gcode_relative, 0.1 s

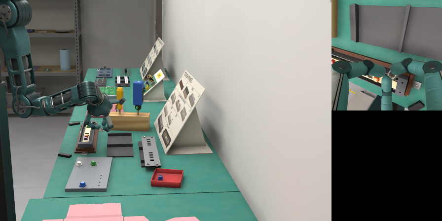R 349 162 86, -8 39 -92, -1 -92 -39, 12, tips 0 -12 133, 14 8 137, -14 8 137. Base. Camera 1130 -1434 638, -30 92 -26, 95 31 1

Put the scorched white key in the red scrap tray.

G91 G1 X23.4 Y-14.5 Z0.8 A-1.2 B0.2 C-5.1 S0.0
